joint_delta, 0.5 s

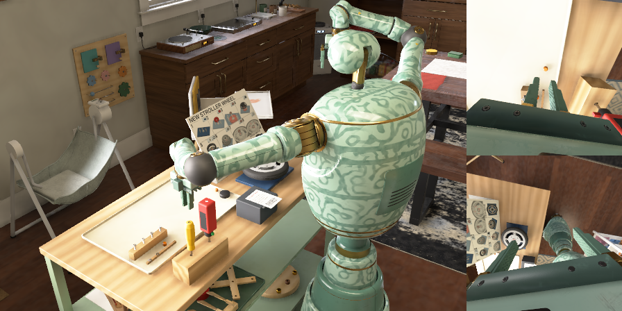R joints 141 55 -108 101 -110 133 -135, 408 -300 449, 0 0 -100, -74 -67 0, 110. L joints 73 85 -86 109 108 -88 -29, 365 461 117, 0 0 -100, -99 -17 0, 20. Torso joints 388. Base. Camera -869 1116 1050, 72 -50 -47, -58 -81 -3

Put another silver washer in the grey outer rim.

L457591499355551576289500 B500500500
